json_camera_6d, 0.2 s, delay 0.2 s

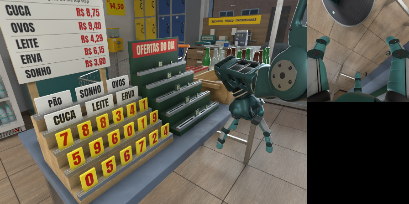R 294 125 613, 3 92 38, -77 -22 60, 148, tips 0 -84 153, 73 42 153, -73 42 153. Camera 354, -3 -92 -38
{"arm": {"position": [0.294, 0.125, 0.613], "rotation": [-0.634, 0.314, -0.707, -0.773, -0.219, 0.596], "gripper": 0.148, "thumb": [0.000, -0.084, 0.153], "index": [0.073, 0.042, 0.153], "middle": [-0.073, 0.042, 0.153]}}

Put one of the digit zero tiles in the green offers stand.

{"arm": {"position": [0.293, 0.094, 0.600], "rotation": [-0.634, 0.314, -0.707, -0.773, -0.219, 0.596], "gripper": 0.148, "thumb": [0.000, -0.084, 0.153], "index": [0.073, 0.042, 0.153], "middle": [-0.073, 0.042, 0.153]}}
